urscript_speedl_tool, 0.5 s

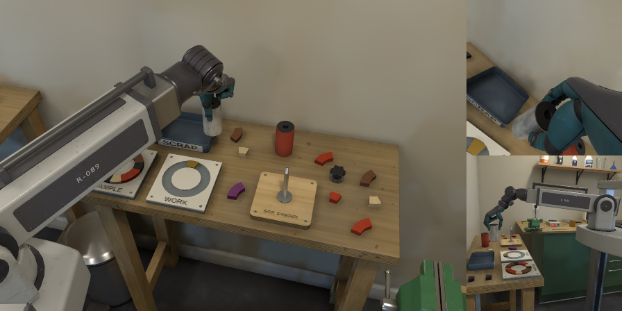R -69 711 867, 0 100 0, 19 0 98, 41, tips 15 16 122, 24 72 123, 7 71 123, -8 29 64, -17 31 56. Base. Camera 883, -2 71 70, 100 2 0

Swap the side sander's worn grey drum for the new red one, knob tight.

speedl(in_tool([0.144, 0.090, 0.075, 0.00, 0.00, 0.00]), a=5)
rq_move(185)
set_thumb([0.000, 0.002, -0.002])
set_index([-0.001, -0.002, -0.002])
set_middle([-0.001, -0.002, -0.002])
set_ring([0.000, 0.000, 0.000])
set_little([0.000, 0.000, 0.000])
set_base([0.000, 0.000, 0.000])
